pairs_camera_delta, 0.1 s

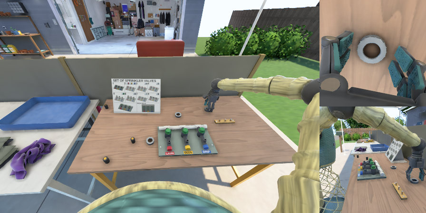R 436 7 957, 0 76 66, 11 -65 75, 77. Base. Head 0 41. Camera 666, 0 -76 -65

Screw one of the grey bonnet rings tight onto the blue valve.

position x=+1 y=+8 z=+5 grip=-12 | base forward=+0 left=+0 turn_left=+0.0
